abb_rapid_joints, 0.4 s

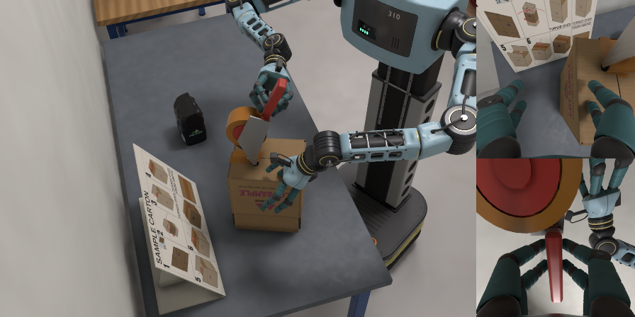R joints 52 53 -62 129 -2 -33 -40, 535 -39 1243, 80 60 0, -57 75 -34, 15, tips 19 -18 130, 19 14 130, -19 15 130, -19 -16 130. L joints 77 31 -83 77 86 -52 83, 620 44 1051, 34 -48 -81, -78 -62 4, 95, tips 19 56 131, 19 -55 131, -19 -55 131, -19 59 130. Torso joints 809. Base. Camera 1220 618 2192, -41 -49 -77, -70 71 -7
T_ROB_R: MoveAbsJ [52.1,53.3,-61.5,128.9,-1.7,-32.7,-40.4], vmax, fine, tool0;
T_ROB_R: g_MoveTo 15.1;
T_ROB_R: Set_thumb [18.6,-17.5,129.8];
T_ROB_R: Set_index [18.6,13.8,130.1];
T_ROB_R: Set_middle [-18.6,14.9,130.3];
T_ROB_R: Set_ring [-18.6,-16.4,130.0];
T_ROB_L: MoveAbsJ [77.4,30.6,-83.4,77.3,85.8,-51.8,83.0], vmax, fine, tool0;
T_ROB_L: g_MoveTo 94.6;
T_ROB_L: Set_thumb [18.5,55.5,131.3];
T_ROB_L: Set_index [18.6,-55.3,131.4];
T_ROB_L: Set_middle [-18.6,-55.2,131.2];
T_ROB_L: Set_ring [-18.6,59.4,130.1];
Set_torso [808.6];
Set_base [0.0,0.0,0.0];

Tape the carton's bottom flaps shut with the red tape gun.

T_ROB_R: MoveAbsJ [51.2,35.3,-72.6,134.0,-15.7,-53.8,-52.8], vmax, fine, tool0;
T_ROB_R: g_MoveTo 0.1;
T_ROB_R: Set_thumb [18.9,6.6,118.2];
T_ROB_R: Set_index [17.6,-21.8,106.2];
T_ROB_R: Set_middle [-19.6,-20.8,107.4];
T_ROB_R: Set_ring [-19.6,18.8,108.1];
T_ROB_L: MoveAbsJ [77.2,30.4,-84.7,77.7,83.0,-50.5,83.9], vmax, fine, tool0;
T_ROB_L: g_MoveTo 95.2;
T_ROB_L: Set_thumb [18.5,55.8,131.3];
T_ROB_L: Set_index [18.6,-55.7,131.3];
T_ROB_L: Set_middle [-18.6,-55.6,131.2];
T_ROB_L: Set_ring [-18.6,41.5,133.7];
Set_torso [807.7];
Set_base [0.1,0.1,0.0];
